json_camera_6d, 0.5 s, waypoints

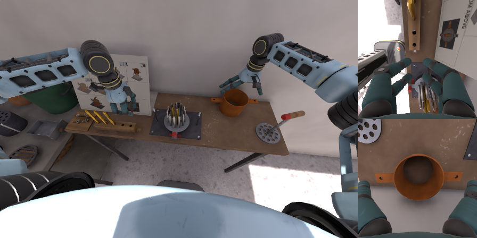R 306 -137 600, 0 53 85, -100 -4 3, 112, tips 19 -91 115, 19 94 113, -19 94 113, -19 -93 114. L -213 -41 500, 1 54 84, 11 -84 53, 22, tips 18 19 131, 19 -19 131, -19 -18 131, -19 19 131. Base. Head 7 57. Camera 1368, 0 -54 -84
{"right": {"position": [0.306, -0.137, 0.600], "rotation": [-0.051, 0.846, -0.531, -0.999, -0.045, 0.025], "gripper": 0.112, "thumb": [0.019, -0.091, 0.115], "index": [0.019, 0.094, 0.113], "middle": [-0.019, 0.094, 0.113], "ring": [-0.019, -0.093, 0.114]}, "left": {"position": [-0.213, -0.041, 0.500], "rotation": [-0.994, -0.091, 0.067, 0.113, -0.837, 0.535], "gripper": 0.022, "thumb": [0.018, 0.019, 0.131], "index": [0.019, -0.019, 0.131], "middle": [-0.019, -0.018, 0.131], "ring": [-0.019, 0.019, 0.131]}, "base": [0.000, 0.000, 0.000], "head": [0.119, 1.002]}

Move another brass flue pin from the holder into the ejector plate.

{"right": {"position": [0.306, -0.137, 0.600], "rotation": [-0.051, 0.846, -0.531, -0.999, -0.044, 0.026], "gripper": 0.112, "thumb": [0.019, -0.094, 0.112], "index": [0.019, 0.094, 0.113], "middle": [-0.019, 0.094, 0.113], "ring": [-0.019, -0.094, 0.113]}, "left": {"position": [-0.306, -0.024, 0.523], "rotation": [-0.994, -0.096, 0.061, 0.114, -0.836, 0.537], "gripper": 0.022, "thumb": [0.018, 0.018, 0.131], "index": [0.019, -0.019, 0.131], "middle": [-0.019, -0.018, 0.131], "ring": [-0.019, 0.019, 0.131]}, "base": [0.000, 0.000, 0.000], "head": [0.119, 1.002]}
